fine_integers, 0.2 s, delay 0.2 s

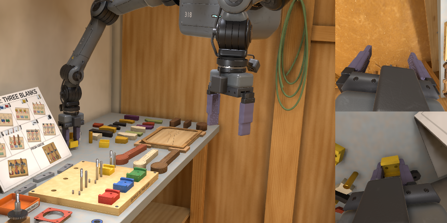R 246 -611 888, 0 0 -100, 98 17 0, 39. L 317 378 1194, 0 0 -100, 0 -100 0, 94. Base. Camera 1069 1159 1456, -58 -78 -22, -81 59 4
24574,-61084,88799,20179,24047,46,3940,31715,37825,119396,-31413,-8,-2,9400,0,0,0

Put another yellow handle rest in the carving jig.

24672,-54186,92486,22185,22174,46,2976,31709,37800,119385,-31413,-9,-1,9400,-4,-8,-3
